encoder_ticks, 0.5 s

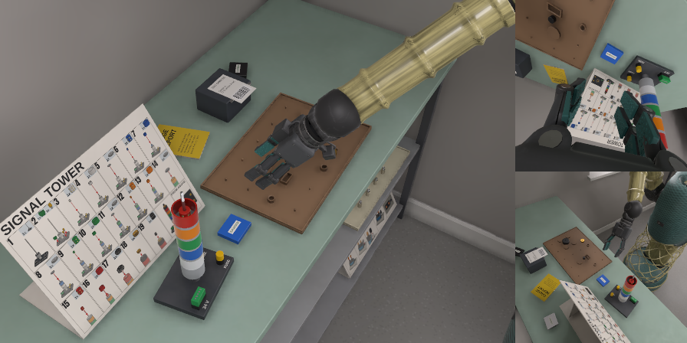R joints 154 7 35 111 -69 -25 65, 753 54 232, 59 17 -79, -28 96 0, 61. Torso joints 517. Base. Camera 307 757 1122, 37 -57 -74, -84 -54 0
3802,2123,2441,3314,1264,1762,2786,61,517,0,0,2048

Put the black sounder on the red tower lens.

3744,2293,2399,3335,1213,1794,2578,61,517,0,0,2048
